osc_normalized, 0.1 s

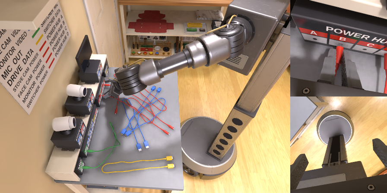R 292 -121 513, 0 0 -100, 0 -100 0, 110. L 582 479 34, 58 38 -72, 55 -84 -1, 11. Base. Camera -53 916 924, 39 -50 -78, -80 -60 -1

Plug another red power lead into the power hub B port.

[0.000, 0.000, 0.000, 0.000, 0.000, 0.000, -1.00, 0.017, 0.011, 0.000, 0.000, 0.000, 0.000, 1.00, 0.000, 0.000, 0.000]
